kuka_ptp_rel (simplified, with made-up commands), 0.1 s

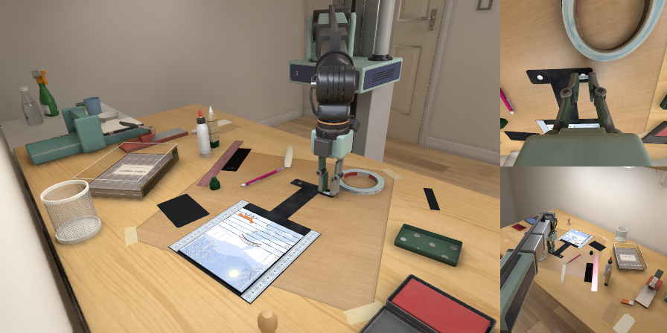R joints -38 84 130 153 0 -84 29, 633 454 20, 0 0 -100, -15 99 0, 16. Torso joints 582. Camera 1151 822 382, -56 -70 -44, -76 64 -5

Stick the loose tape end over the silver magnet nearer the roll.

PTP_REL {A1 0.01, A2 -0.10, A3 0.1, A4 0.1, A5 0.00, A6 0.12, A7 -0.02}
GRIP(12.9)
